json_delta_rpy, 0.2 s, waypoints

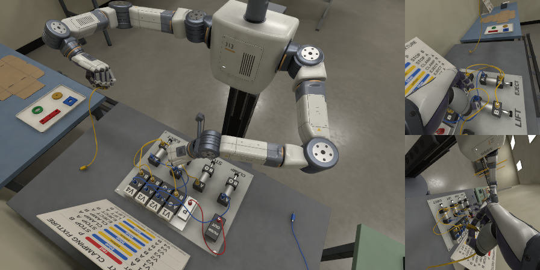R 478 -387 330, 34 30 -89, -44 89 13, 2, tips 18 34 106, 18 57 108, 7 45 63, -10 43 56, -22 42 51. L 493 -57 167, -27 -21 -94, -62 79 0, 21, tips 15 -22 124, 15 -72 125, 6 -44 74, -10 -41 66, -22 -39 59. Base. Camera 814 210 897, -51 -26 -82, -50 87 3

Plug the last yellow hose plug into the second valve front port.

{"right": {"position": {"x": 2.6, "y": 11.5, "z": 23.9}, "rotation": {"roll": 1.9, "pitch": -5.7, "yaw": 2.2}, "grip": 0.00, "thumb": {"thumb_x": 0.5, "thumb_y": 11.5, "thumb_z": -6.0}, "index": {"index_x": 2.6, "index_y": -12.5, "index_z": -8.0}, "middle": {"middle_x": 0.0, "middle_y": 0.9, "middle_z": -1.4}, "ring": {"ring_x": 0.0, "ring_y": 0.9, "ring_z": -1.5}, "little": {"little_x": 0.2, "little_y": 0.5, "little_z": -0.6}}, "left": {"position": {"x": 6.6, "y": 0.4, "z": 7.5}, "rotation": {"roll": 0.1, "pitch": -0.1, "yaw": 3.5}, "grip": 0.21, "thumb": {"thumb_x": -0.1, "thumb_y": -0.3, "thumb_z": -0.1}, "index": {"index_x": -0.1, "index_y": 0.2, "index_z": 0.0}, "middle": {"middle_x": 0.0, "middle_y": -0.1, "middle_z": 0.2}, "ring": {"ring_x": 0.0, "ring_y": 0.0, "ring_z": 0.1}, "little": {"little_x": 0.6, "little_y": -0.1, "little_z": -0.6}}, "base": {"forward": 0.0, "left": 0.1, "turn_left": 0.0}}
